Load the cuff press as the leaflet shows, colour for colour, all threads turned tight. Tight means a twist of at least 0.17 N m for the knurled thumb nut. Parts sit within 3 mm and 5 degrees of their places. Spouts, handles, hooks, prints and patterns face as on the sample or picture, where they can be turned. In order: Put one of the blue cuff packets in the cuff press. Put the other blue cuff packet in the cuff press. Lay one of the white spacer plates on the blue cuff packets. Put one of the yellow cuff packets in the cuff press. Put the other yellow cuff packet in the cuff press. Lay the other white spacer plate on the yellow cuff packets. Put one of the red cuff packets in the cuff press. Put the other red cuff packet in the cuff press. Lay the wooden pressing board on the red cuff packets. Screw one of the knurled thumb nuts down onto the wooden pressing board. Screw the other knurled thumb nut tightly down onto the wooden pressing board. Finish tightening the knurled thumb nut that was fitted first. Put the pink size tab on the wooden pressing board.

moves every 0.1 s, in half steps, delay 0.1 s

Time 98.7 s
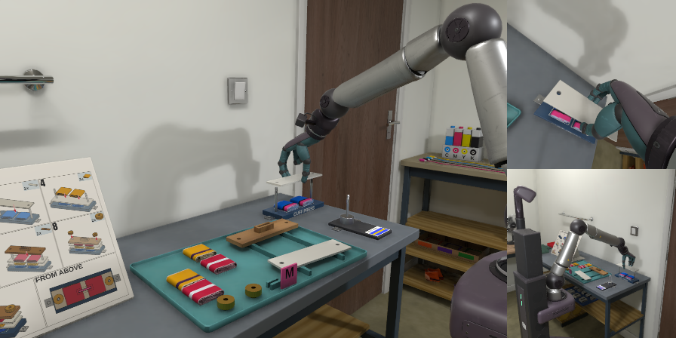C512 R528562524500600500431500572048t515515624i524578625m506578625r490543556l478541551e598475441

R498512498t501520497
R500512498t501520497i499491499m500491498
R502512498
R502510498t501523495i499489498m500489497
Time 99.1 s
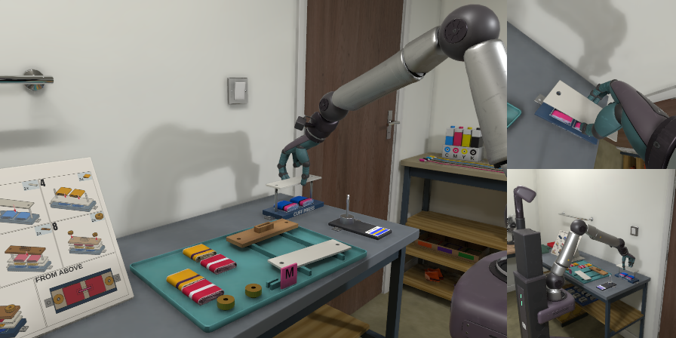C512 R528565524500600500431500572049t515515625i523578625m506578625r490543556l478541551e597476442

Rt502524495i499488498
R502500500t502525495m499488497
Rt502527494i499487498m499487497
Rt502528494
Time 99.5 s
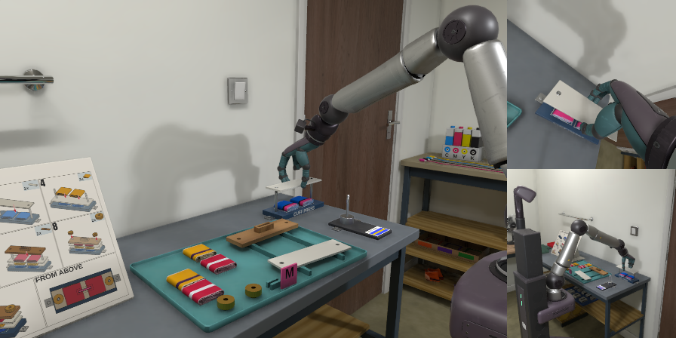C512 R528566524500600500431500572048t515515624i523578625m506578625r490543556l478541551e597476442

hold
R500502500t502527494
R500508500
R500520500
R502530498t502526495
R502538498
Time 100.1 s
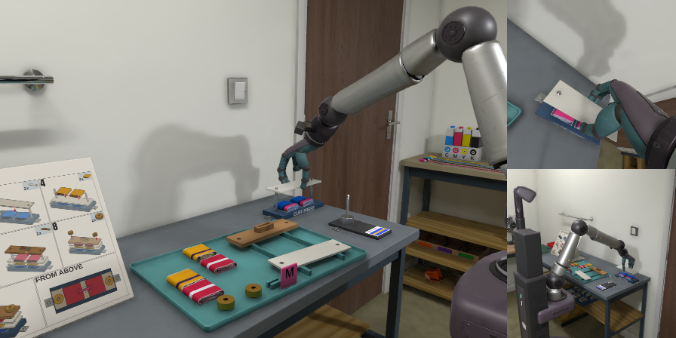C512 R528568524500600500431500572048t515515624i523578625m506578625r490543556l478541551e597477443

R502546498
R502558498
R502542500
R502522498
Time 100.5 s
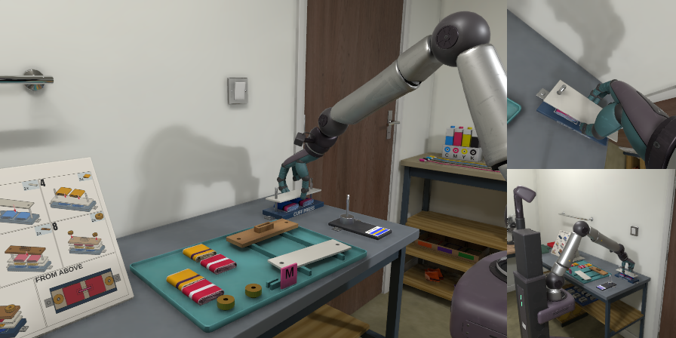C512 R528576524500600500431500572048t515514625i523578625m506578625r490543556l478541551e595479446

hold
hold
hold
R502498500t501522496i499490498m500490497
Rt500509499i500496500m500496499
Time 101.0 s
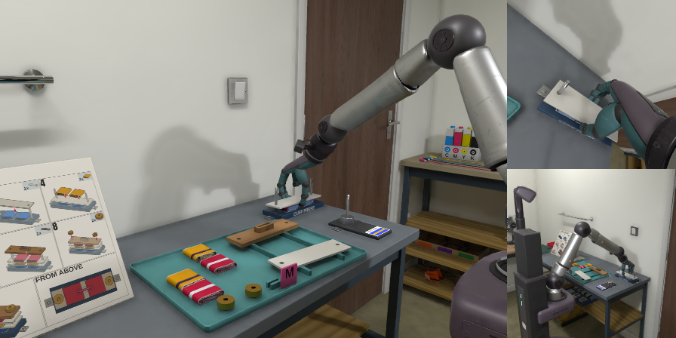C512 R528578524500600500431500572048t515514625i523578625m506578625r490543556l478541551e595479447

Rt500499500i500501500m500501500
Rt500497500i500503500m500503500
Rt500496500i500504500m500504500
Rt500497500i500504500m500504500
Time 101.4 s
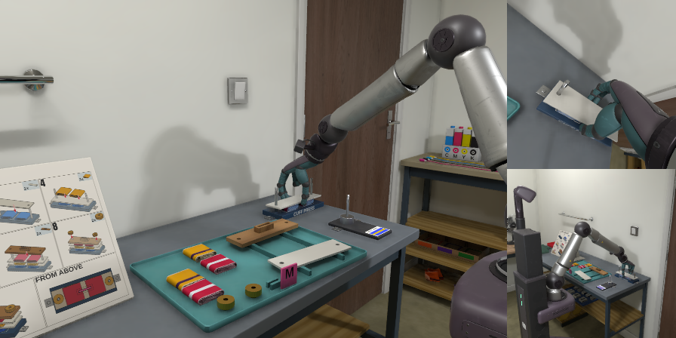C512 R528578524500600500431500572056t515511625i523581625m506582625r490543556l478541551e595479447

Ri500502500r500499501l500499501
Rm500501500r500499502l501498503
Rt500501500r500498506l501498505
Rt500501500r500499504
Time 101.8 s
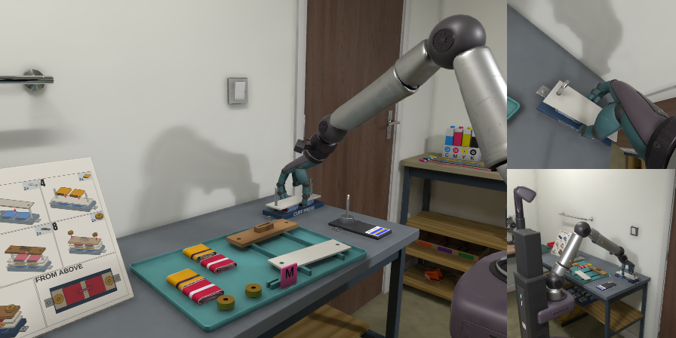C512 R528578524500600500431500572058t515510625i523583625m506583625r490541558l479540553e595479447

Rr500498504
Rr500498503l500500502
R500496498r500499503
R498482496l500500502
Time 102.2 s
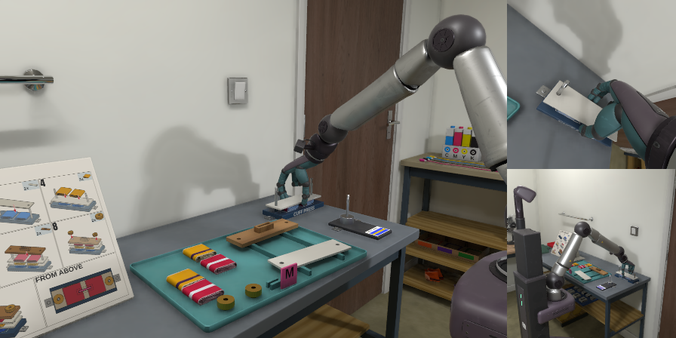C512 R528578524500600500431500572058t515510625i523583625m506583625r490539563l478539557e595479447

R495464490r500500502
R480446475r500500502l500500502
R461438453
R441440432500502500500r500501501
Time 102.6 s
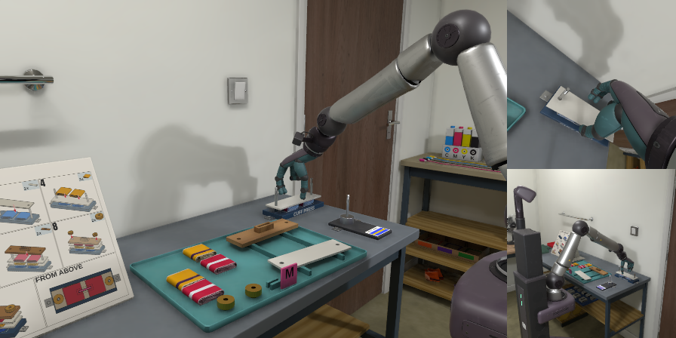C512 R524571520500600500431500572058t515510625i523583625m506583625r490539566l478539559e595477441

R428450417l501500501
R422460408
R420468406
R421474402500502500500
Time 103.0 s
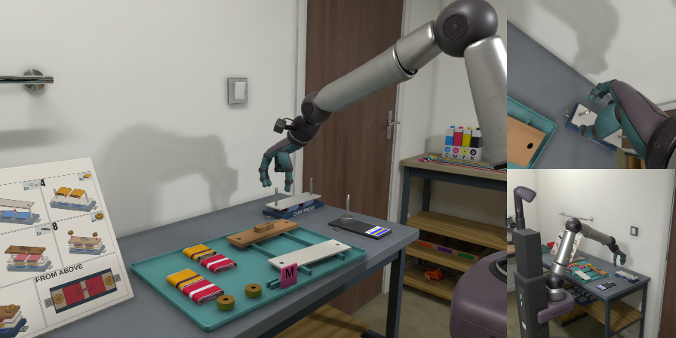C512 R511563504500600500431500573058t515510625i523583625m506583625r490540566l479539560e590474430

R423478400
R425484397
R429490395500502500500
R431498393
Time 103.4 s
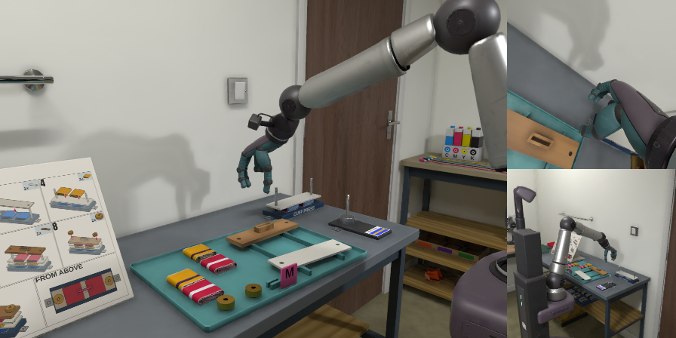C512 R497560486500600500432500573058t515510625i523583625m506583625r490540566l479539560e585474421

R431500391500502500500
R433504391500504500500
R433508391
R435518393e458520447
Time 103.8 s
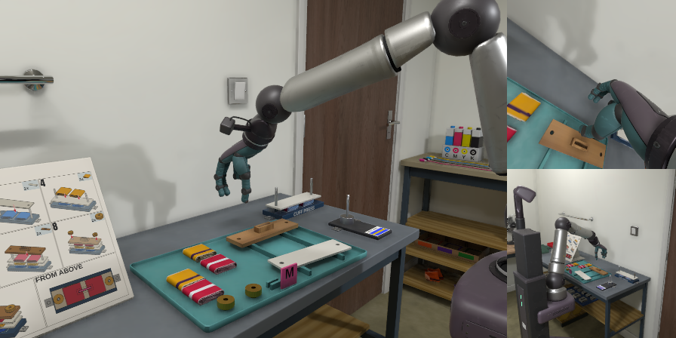C512 R485561467500600500434500575058t515510625i523583625m506583625r490540566l479539560e579476412

R435528395500502502500
R442542406
R450554418500504500500
R466558443
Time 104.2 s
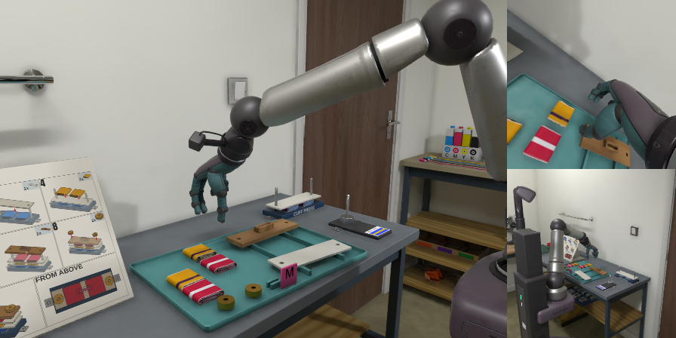C512 R473568450500600500435500576058t515510625i523583625m506583625r490540566l479539560e571481403

R478552464
R493534483
hold
R502504498
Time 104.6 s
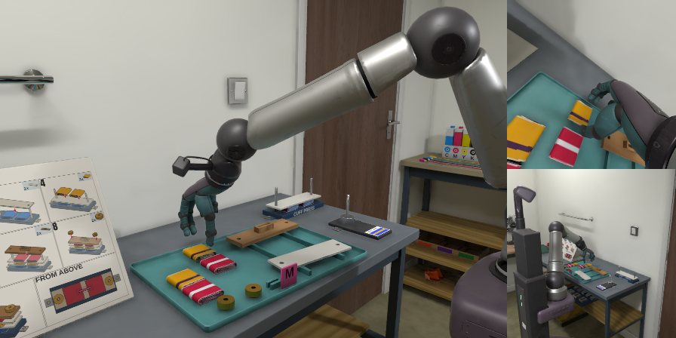C512 R471575445500600500435500576058t515510625i523583625m506583625r490540566l479539560e566484401

R502500500
hold
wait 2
R502508500504500504500
R502518500508500507500
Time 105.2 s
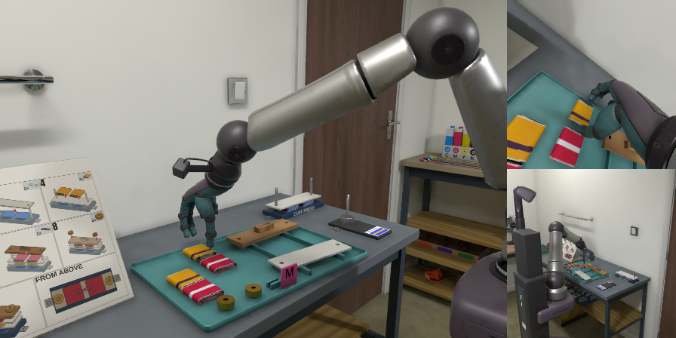C512 R470575445500600500435500576058t515510625i523583625m506583625r490540566l479539560e566484400

R502526500509500509500
R500524500509500509500
R504518498
R506510494500498502500
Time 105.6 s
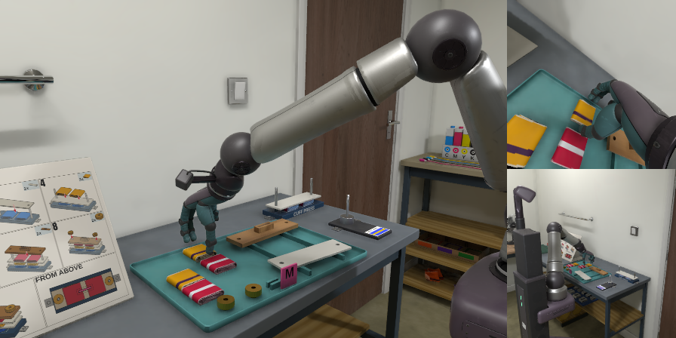C512 R470580445496600506435493576058t515510625i523583625m506583625r490540566l479539560e565486395

R508506495496500498500
R508502495496500498500
R509500491496500496500
R511498489
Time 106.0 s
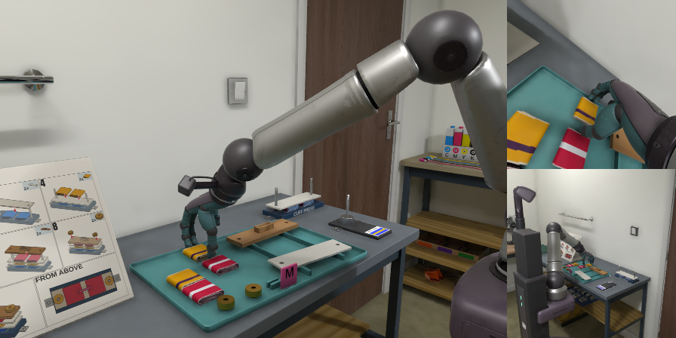C512 R471581444496600504435494576058t515510625i523583625m506583625r490540566l479539560e565486396

R509498491496500496500
R506500494494500498500
R502500500494500498500
R500504504496500498500
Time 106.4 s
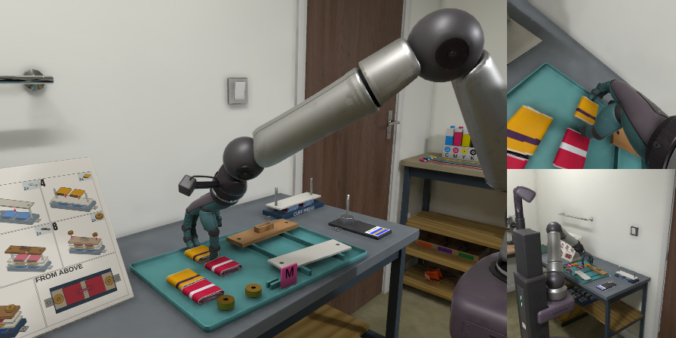C512 R472581442498600501435498576058t515510625i523583625m506583625r490540566l479539560e566485398

R500506504498500498500
R500510502
hold
hold
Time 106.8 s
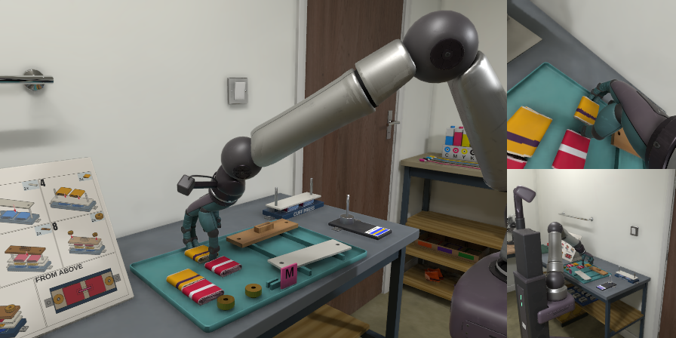C512 R472582443500600500435499576058t515510625i523583625m506583625r490540566l479539560e565486398

hold
hold
Rt500505500i500495500m500495500
R502500500
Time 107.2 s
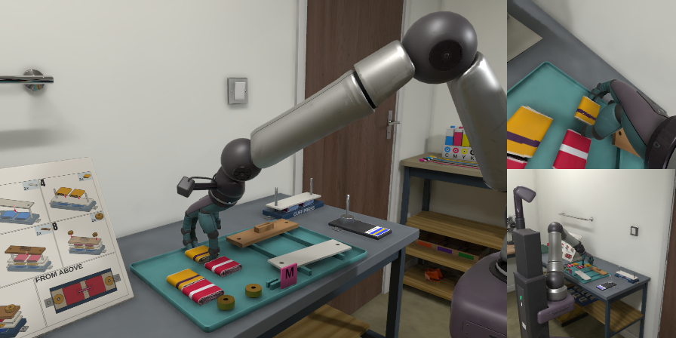C512 R472583443500600500435500576058t515510625i523583625m506583625r490540566l479539560e564486398

hold
Rt500502500i500499500m500499500
Rr500500498l500500498
Rt500503500r500500497
Rl500500498
Ri500499500m500499500
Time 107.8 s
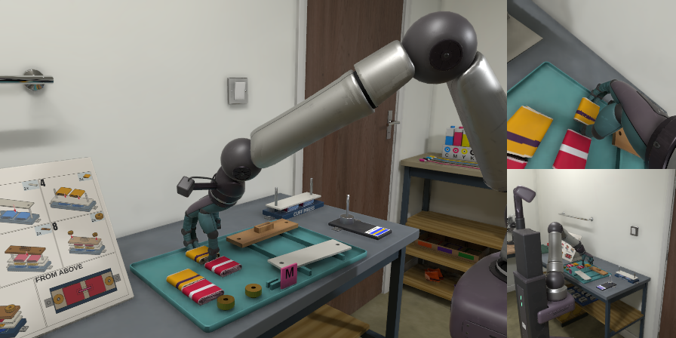C512 R472583443500600500435500576052t515512625i523579625m506580625r490540564l479539558e564486399

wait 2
R504498500r500501499l500501499
R504496500500500500500
R502492500
R502488500t500502500r500500501
R502484500l500499501
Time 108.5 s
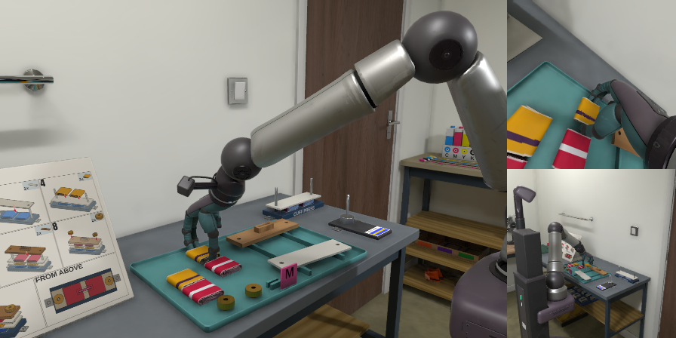C512 R472582443500600500435500576052t515513625i523579625m506580625r490541563l479540557e565486399

R502482500
hold
hold
Ri500499500m500499500
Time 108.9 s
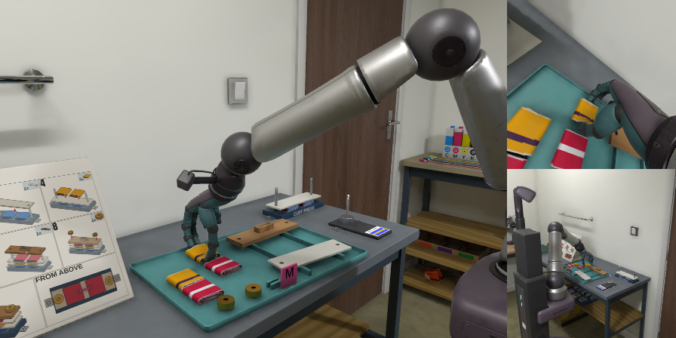C512 R472580443500600500435500576049t515514625i523578625m506579625r490541564l478539557e566485399

Rt500501500
Rt500502500r500500502l501500502
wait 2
R502498500500496500500t500498500i500503500m500502500
R502496500500494500500t500495500i500505500m500505500
hold
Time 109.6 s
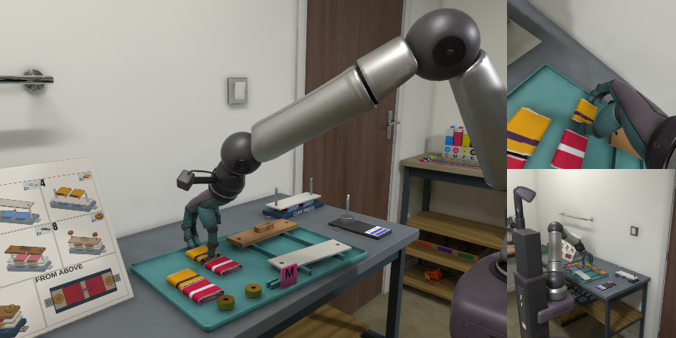C512 R472580443500600500434500575049t515515625i523579625m506579625r490541566l479539559e566485399

hold
R502500500
R502504500
R504508500
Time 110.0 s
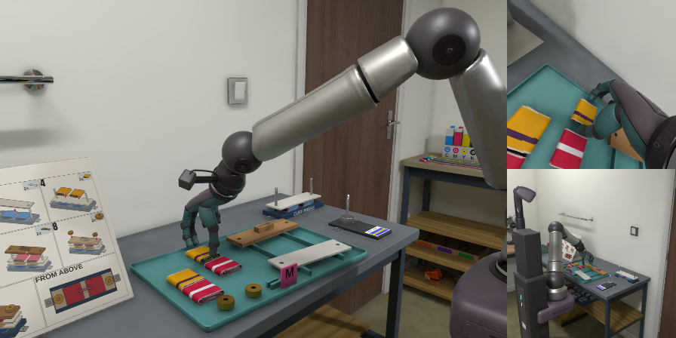C512 R472580443500600500433500574056t515511625i523583625m506583625r490541566l479539559e566485400

R504512500
R502512500
R502510500
hold
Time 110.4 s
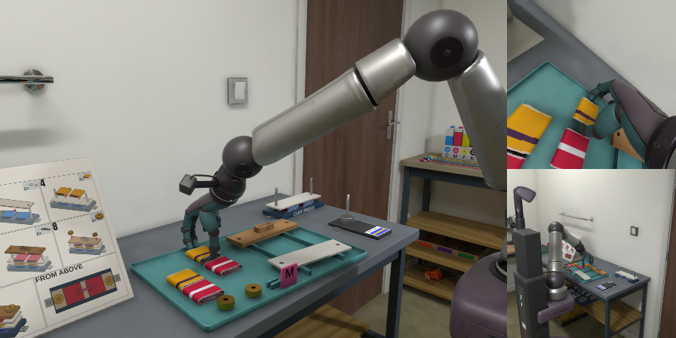C512 R472583443500600500433500574057t515511625i523583625m506583625r490541566l479539559e565485399

hold
hold
Rt500505500i500495500m500495500
Ri500498500m500498500
Ri500496500m500496500
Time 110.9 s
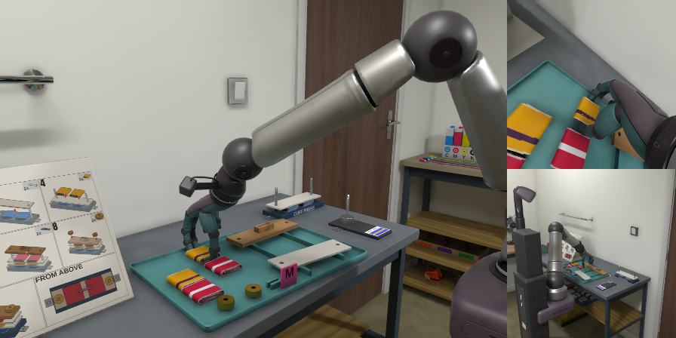C512 R472583443500600500433500574052t515513625i523580625m506581625r490541566l479539559e565485399

Ri500499500m500499500
Rr500500498l500500498
Rt500504500i500498500r500500497
Rm500498500l500500498
hold
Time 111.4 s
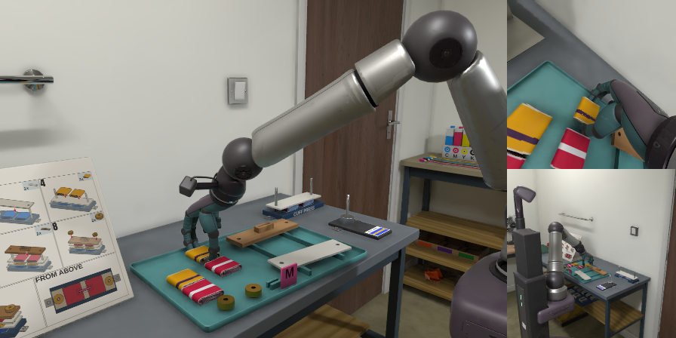C512 R472583443500600500433500574051t515514625i523580625m506580626r490541563l479539557e565485399

Rt500504499r500500498l500501498
hold
hold
R502500500t501506500i500497500m500497499
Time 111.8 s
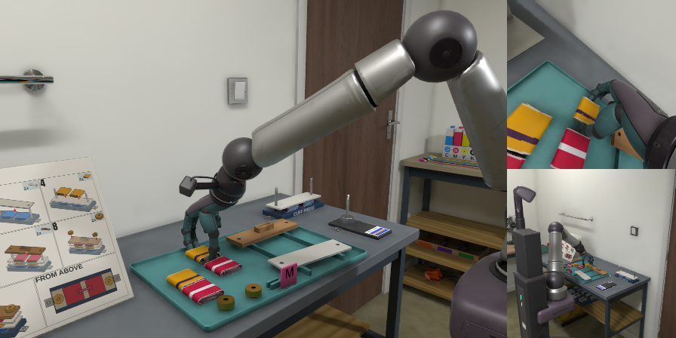C512 R472583443500600500433500574051t515514624i524580625m506580626r490541561l479540556e565485399

Ri500496500r500501498l500500499
Rt501507500m500496499l500500498
R502500498l500501498
Rt500505499i500497500m500497500r499501498
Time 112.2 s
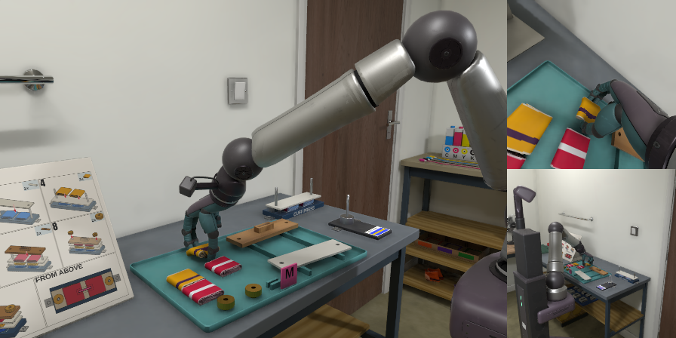C512 R472583443500600500433500574043t516519624i524577626m506577625r490542560l478540554e565485399

Rt500502499i500499499m500499500r499500499
R502500500t499500500r500500501l501499501
Rt499496500i500501500m500502500r500499502l501499502
Rr500499504l501499503
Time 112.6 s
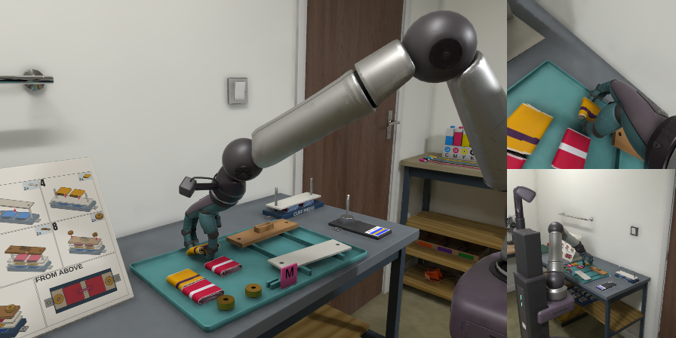C512 R472583443500600500433500574041t515521624i524576625m506576625r490541560l479540554e565486399

Rl500499503
R502498500r500499503
R502494500l500500502
R502492500
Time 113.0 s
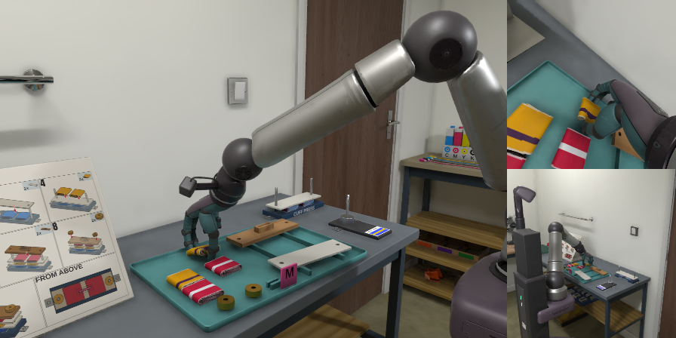C512 R472583443500600500433500574045t515517624i524577625m506578625r490540564l478539557e565486399

R502488500r500500501
R502484500
R502484500
R502488500
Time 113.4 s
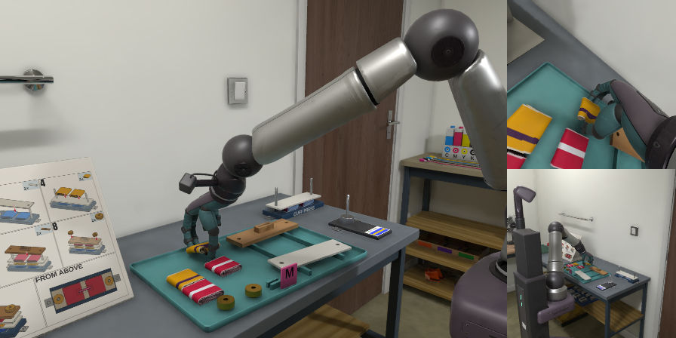C512 R472581443500600500433500574045t515517624i524577625m506578625r490540564l479540558e566485400

hold
R502496500
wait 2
Rt500502500i500498500m500498500
R502496500
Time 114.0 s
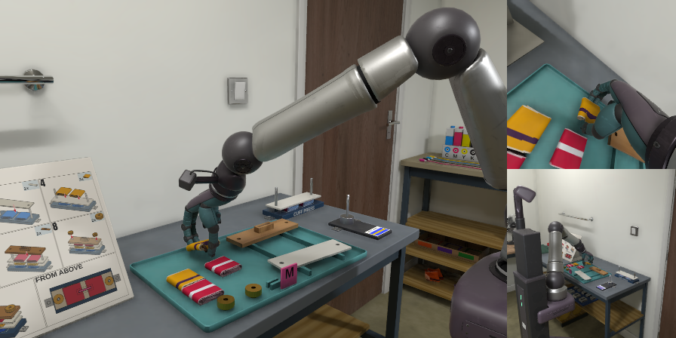C512 R472580443500600500433500574045t515517624i524577625m506578625r490540564l479540558e566484400

Rm500498500
R502494500
hold
hold
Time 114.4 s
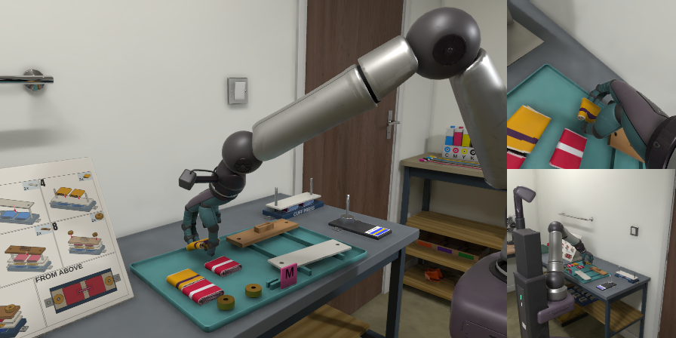C512 R472580443500600500433500574042t515518624i524575625m506576625r490540564l479540558e566484400

hold
R502490500
R504480504
R511466513
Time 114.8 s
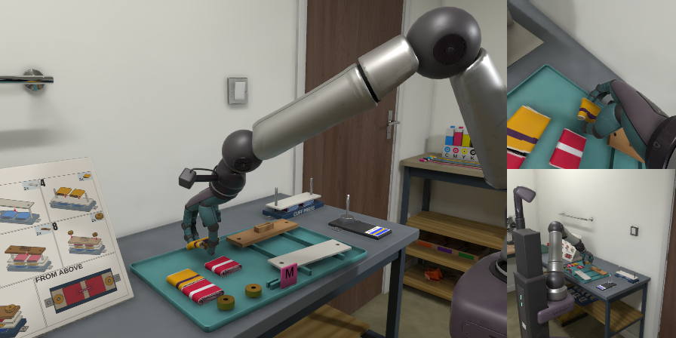C512 R472578443500600500433500574042t515518624i524575625m506576625r490540564l479540558e567484400

R518456523
R531452538
R542452555
R553456572
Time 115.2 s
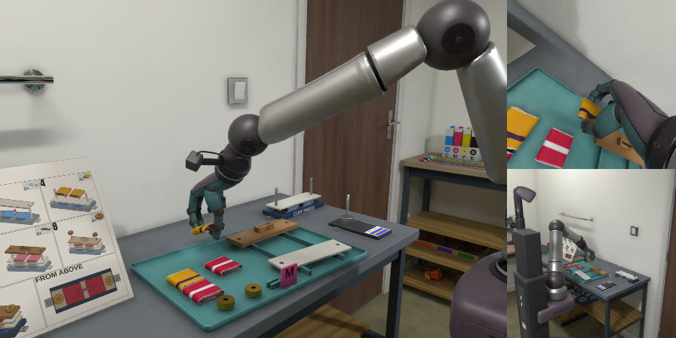C512 R477571449500600500433500574042t515518624i524575625m506576625r490540564l479540558e572480403

R558460582500498498500
R564466589
R566468591
R566470591502500500500
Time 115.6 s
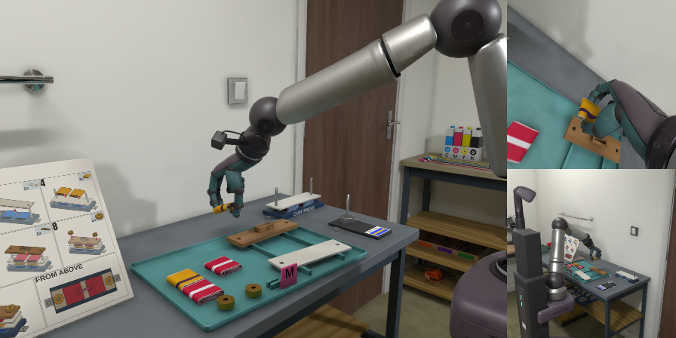C512 R487564465501600500432500574042t515518624i524575625m506576625r490540564l479540558e580475411

R566472591502500498500
R566474589
R568474591504498496500
R568476591504498496500
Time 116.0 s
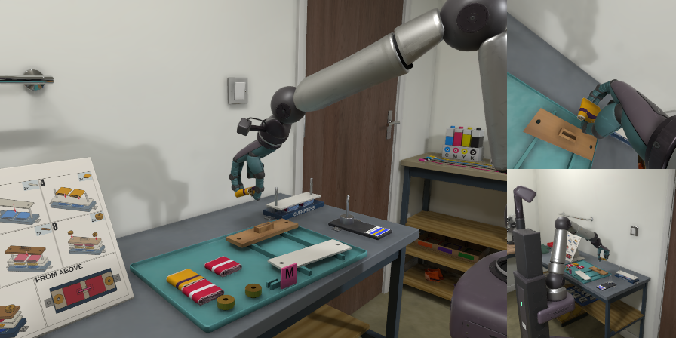C512 R499560481502600501432500573042t515518624i524575625m506576625r490540564l479540558e587473417

R568480591504498496500
R566484591
R568488591504498498500
R568494593
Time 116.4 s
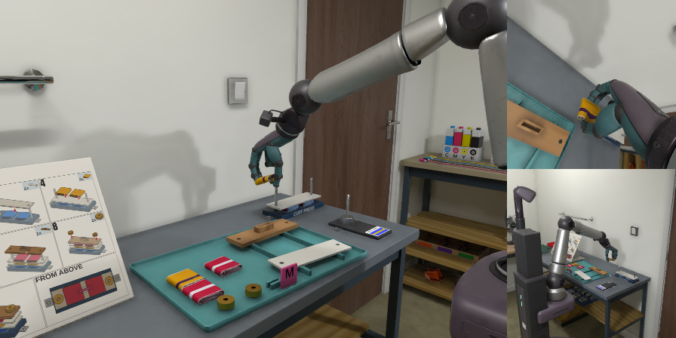C512 R510557497504600504431500573042t515518624i524575625m506576625r490540564l479540558e591472423

R570502591502500498500
R568512591502500498500
R568522589
R566532587502500498500
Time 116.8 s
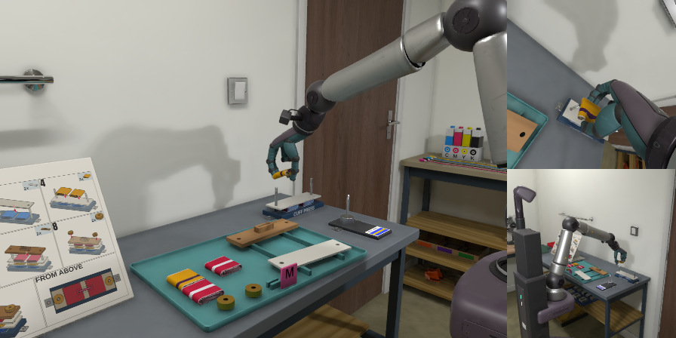C512 R522559514505600505431500572042t515518624i524575625m506576625r490540564l479540558e594473431

R564540583
R553550570
R542556553502498500500
R528556534
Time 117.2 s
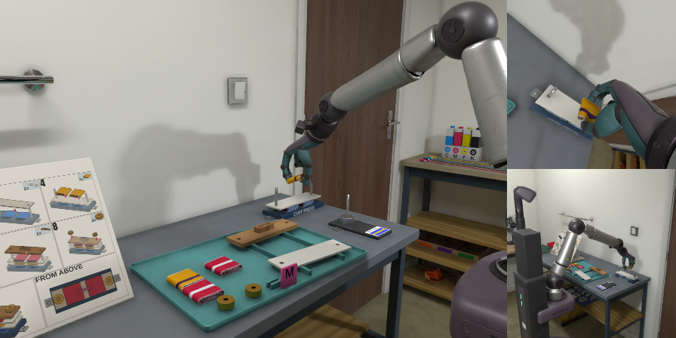C512 R532567527506600506431500572042t515518624i524575625m506576625r490540564l479540558e595476440

R519552519
R509538509
R504526504
R500512500
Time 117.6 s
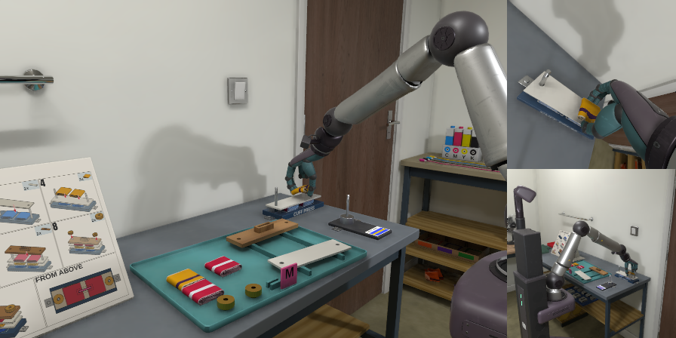C512 R534575530506600506430500572042t515518624i524575625m506576625r490540564l479540558e594478445

hold
hold
hold
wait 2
Ri500501500
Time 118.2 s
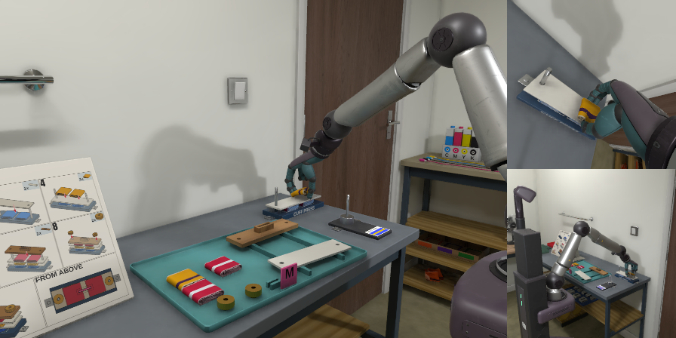C512 R534576530506600506430499572042t515518624i524575625m506576625r490540564l479540558e594479445

Rt500497500i500504500m500503500
Rt500493500i500507500m500507500r500500501l500500501
Rt500492500i500507500m500507500r500500502
hold
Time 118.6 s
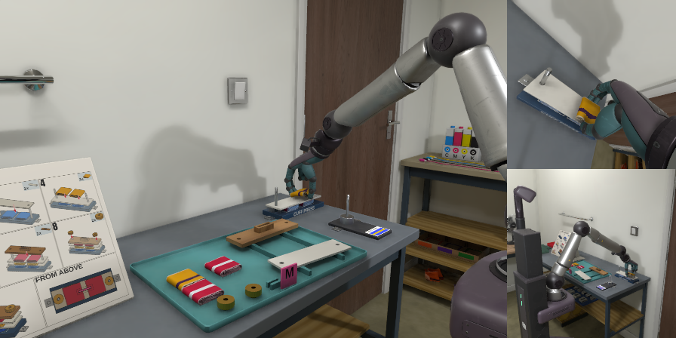C512 R534576530506600506430499572054t515513624i524581625m506582625r490540565l478540559e594479445

hold
hold
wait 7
R498480494
R493460485
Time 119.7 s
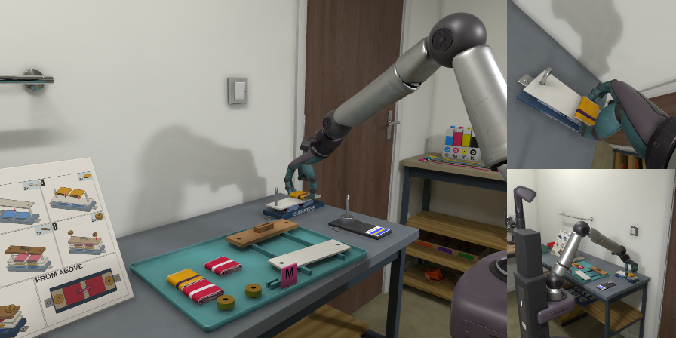C512 R534575529506600506430500572058t515510624i524583625m506583625r490540566l478540559e594478445

R478442466
R464436443498502500500
R449442422
R440450408
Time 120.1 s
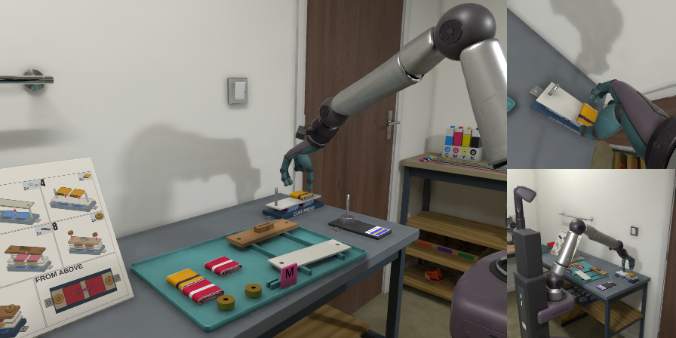C512 R528565521506600505431500572058t515510624i524583625m506583625r490540566l478540559e594475436

R435462399
R433468397500500502500
R433474395
R433478395498502502500
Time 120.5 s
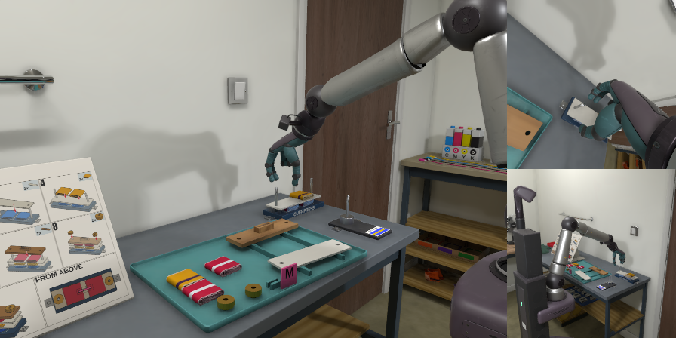C512 R516559503505600505431499572058t515510624i524583625m506583625r490540566l478540559e592472425

R433484393
R435488393
R437494391498502502500
R437500391
